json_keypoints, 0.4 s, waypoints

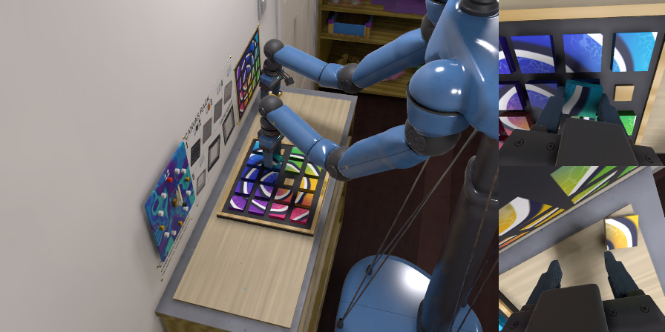R 636 -423 60, 11 -4 -99, -30 -95 0, 67. L 535 -97 58, 0 1 -100, -21 -98 -1, 50. Base. Camera 162 1114 1299, 25 -66 -71, -95 -30 -6
{"right": {"points": [623.4, -418.5, 179.3, 649.7, -381.0, 60.1, 623.2, -464.4, 60.1]}, "left": {"points": [534.8, -98.7, 178.2, 527.3, -131.9, 57.9, 541.9, -63.0, 58.6]}, "base": [0.0, 0.0, 0.000]}

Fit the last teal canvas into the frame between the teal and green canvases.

{"right": {"points": [627.1, -488.5, 179.0, 658.0, -453.3, 60.2, 627.8, -535.3, 60.1]}, "left": {"points": [529.8, -165.0, 178.4, 529.8, -197.2, 58.4, 530.5, -132.6, 58.5]}, "base": [-0.1, -0.2, 0.000]}
